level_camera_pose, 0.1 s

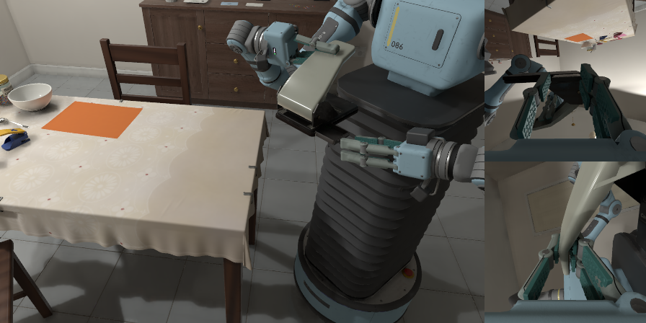R 185 263 691, 80 -5 -60, 22 96 20, 13. L 233 396 550, -69 29 66, -71 -10 -70, 45. Camera 666, 0 62 78, 100 -1 0
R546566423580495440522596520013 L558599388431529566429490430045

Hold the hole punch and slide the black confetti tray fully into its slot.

R546565423580494440522596519000 L559600389432529567428490431014
